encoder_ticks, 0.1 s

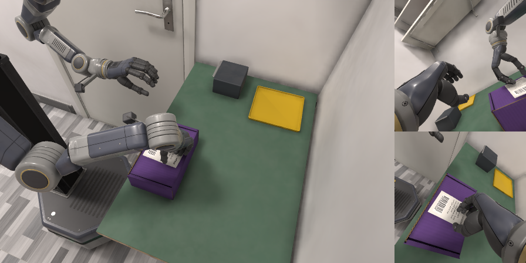R joints -2 52 -26 58 45 -97 -53, 529 -16 915, -12 -20 -97, 8 97 -21, 33, tips 15 24 124, 21 70 125, 3 75 128, -13 71 121, -27 73 109. L joints -14 -40 -8 122 49 25 -53, 398 142 1001, 87 -1 -49, -49 0 -87, 47, tips 15 -16 124, 21 -78 125, 4 -78 125, -13 -78 122, -28 -81 110. Torso joints 621. Base. Camera 732 -381 1605, -18 56 -81, 94 33 2
2027,2634,1749,2711,2562,950,1443,33,15,24,124,21,70,125,3,75,128,-13,71,121,-27,73,109,1885,1596,1962,3435,2601,2337,1440,47,15,-16,124,21,-78,125,4,-78,125,-13,-78,122,-28,-81,110,621,0,0,2048

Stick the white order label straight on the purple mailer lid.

2034,2596,1743,2767,2555,932,1463,39,15,24,124,21,70,125,4,87,130,-13,71,121,-28,73,109,1884,1595,1962,3435,2601,2339,1440,52,15,-14,124,21,-80,125,4,-80,125,-13,-81,122,-28,-83,110,621,0,0,2048
